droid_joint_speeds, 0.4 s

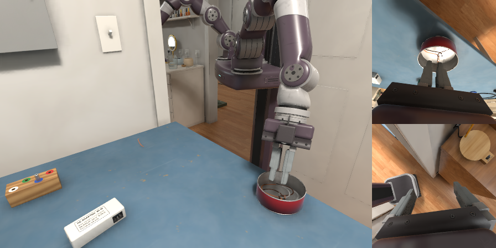R joints -3 36 5 94 35 46 72, 513 -73 940, 6 42 -91, 100 -8 2, 94. L joints 86 51 2 94 47 17 -74, 146 714 840, 24 34 -91, -82 57 -1, 14. Torso joints 661. Base. Camera 355 1081 1148, -2 -91 -41, -100 5 -5

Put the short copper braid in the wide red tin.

[0.00, 0.00, 0.00, 0.00, 0.00, 0.00, 0.00, 0.00, -0.30, -0.46, 0.09, 0.46, 0.06, -0.14, 0.09, 0.85, 0.000, 0.000, 0.000, 0.000]
